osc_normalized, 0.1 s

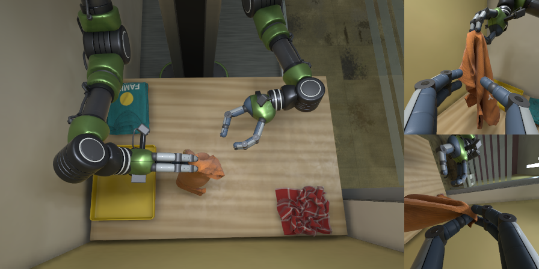R 596 5 495, 3 97 -24, 9 24 97, 0, tips 0 -5 141, 12 8 145, -12 9 145. L 520 113 416, 71 -70 -10, -71 -69 -17, 32, tips 0 24 145, 12 -24 146, -12 -24 146. Base. Camera 662 23 1093, -22 2 -97, 2 100 1

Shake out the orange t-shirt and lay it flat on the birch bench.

[0.000, 0.000, 0.000, 0.000, 0.000, 0.000, 1.00, 0.000, 0.000, 0.000, 0.000, 0.000, 0.000, 0.000, 0.000, 0.000, 0.027, -0.023, 0.000, -0.011, 0.077, 0.012, 0.64, 0.000, 0.000, 0.000, 0.000, 0.000, 0.000, 0.000, 0.000, 0.000, 0.000, 0.000, 0.000]
